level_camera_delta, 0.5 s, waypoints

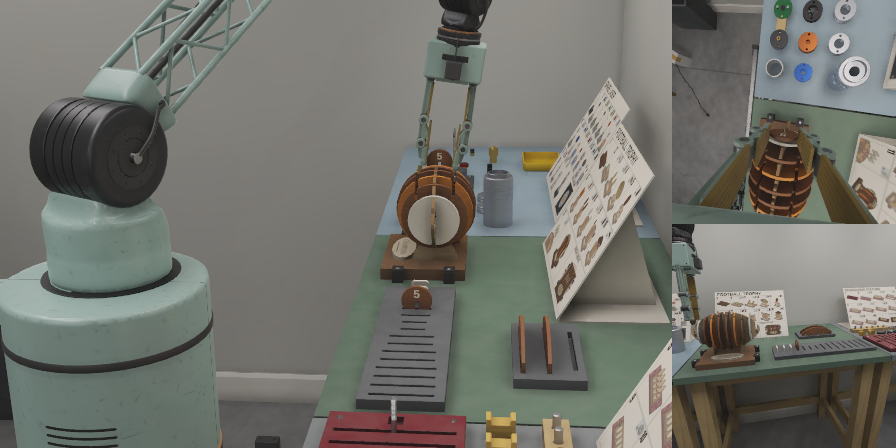R 204 520 2158, -15 99 1, 98 15 -14, 53. Base. Camera 700, -1 29 96, 100 3 0

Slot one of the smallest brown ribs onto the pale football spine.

R500537500500500500491 B500500500
